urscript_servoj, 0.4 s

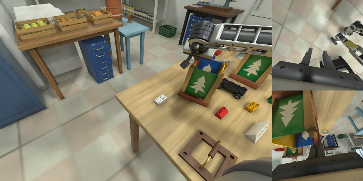R joints 96 71 -101 107 -135 87 -85, 493 -467 974, 40 -58 -71, 82 57 0, 2. L joints 108 77 -96 114 -82 98 -14, 370 351 1002, 0 0 -100, -78 -63 0, 36. Torso joints 388. Base. Head -20 45. Camera 116 -28 1263, 67 -24 -71, -34 -94 0
servoj([1.6814, 1.2418, -1.7678, 1.8686, -2.3486, 1.5121, -1.4914]) # right
rq_move(250) # right
servoj([1.8795, 1.3524, -1.6756, 1.9961, -1.4272, 1.7155, -0.2385]) # left
rq_move(172) # left
set_torso([0.388])
set_base([0.000, 0.000, 0.0000])
set_head([-0.3495, 0.7842])

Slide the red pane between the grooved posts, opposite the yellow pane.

servoj([1.6695, 1.2290, -1.8478, 1.8541, -2.3803, 1.4484, -1.4301]) # right
rq_move(254) # right
servoj([1.8802, 1.3499, -1.6752, 1.9944, -1.4263, 1.7171, -0.2377]) # left
set_base([0.000, 0.000, -0.0002])
